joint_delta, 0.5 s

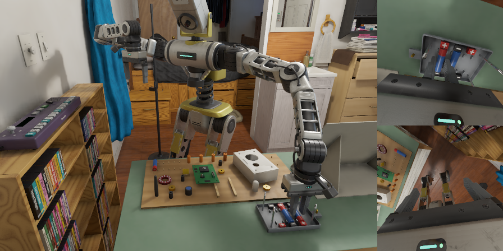R joints 111 41 -86 123 -67 96 -96, 321 -118 327, 0 0 -100, 0 -100 0, 110. L joints 78 74 -117 52 -66 59 16, 351 638 30, -1 -1 -100, 71 -71 0, 21. Torso joints 419. Base. Camera 1013 748 569, -71 -58 -40, -63 78 0

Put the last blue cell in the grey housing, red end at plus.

R500500500499500500500500 L644598544727327621676503 B500500500
